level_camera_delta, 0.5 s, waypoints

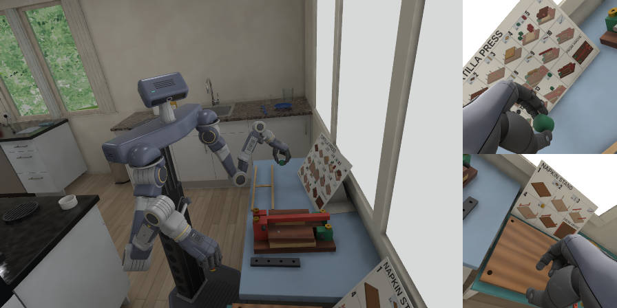R -153 644 571, 0 100 0, 95 0 -32, 18, tips 15 24 125, 16 69 125, 7 44 74, -10 40 66, -22 39 59. L 191 701 1281, 1 100 1, -96 1 29, 21, tips 15 -29 124, 24 -65 125, 6 -65 125, -10 -43 56, -22 -42 51. Base. Camera 887, -6 43 90, 99 13 0

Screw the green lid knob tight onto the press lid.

R500500500500500500499t500499500i500500500m500500500r500500500l500500500 L425501375500515500485t501490497i499505499m500505498r500501500l501500500 B500500500
